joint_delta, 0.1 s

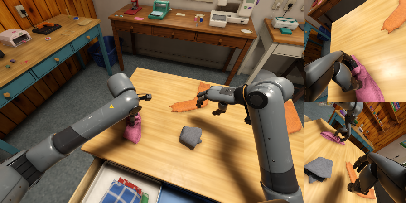R joints -5 24 13 139 53 -91 -29, 452 -273 234, 19 1 -98, 68 72 14, 45, tips 17 16 123, 26 78 124, 6 77 125, -13 40 66. L joints 38 29 -50 110 36 -98 60, 500 31 148, -36 3 -93, -93 8 37, 39, tips 17 -19 124, 26 -75 124, 6 -74 124, -13 -40 67. Torso joints 592. Base. Head -7 49. Camera 128 -10 679, 65 -8 -75, -12 -99 0

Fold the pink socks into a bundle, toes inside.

R500500500500500500500501t500500500i500500501m500500500r500500500 L504499501493502502497499t500499500i500500501m500500500r500501500 B500500500
